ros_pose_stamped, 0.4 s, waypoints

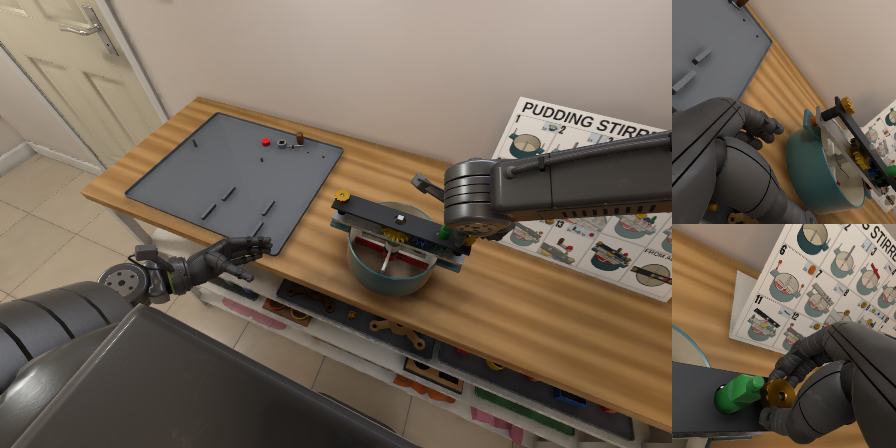R 472 -58 160, -1 1 -100, 86 -50 -1, 19, tips 12 23 104, 20 53 105, 5 55 105, -8 33 50, -18 33 45. L 299 266 126, 29 -96 -3, -89 -29 36, 81, tips 13 10 103, 18 -89 104, 3 -90 105, -11 -90 102, -24 -88 86. Base. Camera 119 32 589, 54 24 -81, 41 -91 0
right_pose: {position: {x: 0.4720, y: -0.0582, z: 0.1597}, orientation: {x: -0.867, y: -0.498, z: 0.003, w: 0.005}}
right_gripper: {position: 0.0187}
right_thumb: {thumb_x: 0.0120, thumb_y: 0.0228, thumb_z: 0.1042}
right_index: {index_x: 0.0202, index_y: 0.0532, index_z: 0.1046}
right_middle: {middle_x: 0.0053, middle_y: 0.0550, middle_z: 0.1045}
right_ring: {ring_x: -0.0084, ring_y: 0.0331, ring_z: 0.0500}
right_little: {little_x: -0.0180, little_y: 0.0332, little_z: 0.0449}
left_pose: {position: {x: 0.2994, y: 0.2657, z: 0.1257}, orientation: {x: 0.646, y: -0.313, z: 0.474, w: 0.509}}
left_gripper: {position: 0.0806}
left_thumb: {thumb_x: 0.0126, thumb_y: 0.0104, thumb_z: 0.1033}
left_index: {index_x: 0.0177, index_y: -0.0890, index_z: 0.1043}
left_middle: {middle_x: 0.0033, middle_y: -0.0895, middle_z: 0.1052}
left_ring: {ring_x: -0.0106, ring_y: -0.0901, ring_z: 0.1021}
left_little: {little_x: -0.0237, little_y: -0.0879, little_z: 0.0857}
base: {forward: 0.0000, left: 0.0000, turn_left: 0.000}

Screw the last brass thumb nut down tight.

right_pose: {position: {x: 0.4717, y: -0.0597, z: 0.1603}, orientation: {x: -0.923, y: -0.384, z: 0.004, w: 0.002}}
right_gripper: {position: 0.0041}
right_thumb: {thumb_x: 0.0154, thumb_y: 0.0516, thumb_z: 0.0922}
right_index: {index_x: 0.0178, index_y: 0.0401, index_z: 0.0998}
right_middle: {middle_x: 0.0046, middle_y: 0.0410, middle_z: 0.0984}
right_ring: {ring_x: -0.0084, ring_y: 0.0345, ring_z: 0.0481}
right_little: {little_x: -0.0179, little_y: 0.0341, little_z: 0.0433}
left_pose: {position: {x: 0.2992, y: 0.2650, z: 0.1261}, orientation: {x: 0.646, y: -0.314, z: 0.474, w: 0.509}}
base: {forward: -0.0001, left: 0.0004, turn_left: 0.000}
